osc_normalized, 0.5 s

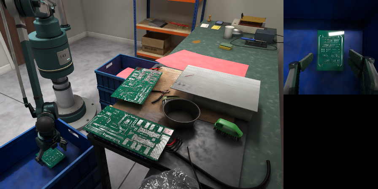R 581 -619 410, -23 4 -97, 14 99 0, 135. Camera 1424 -1038 1412, -39 71 -58, 88 47 0

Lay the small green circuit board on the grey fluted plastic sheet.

[0.011, -0.013, -0.089, 0.000, 0.000, 0.000, -0.64]
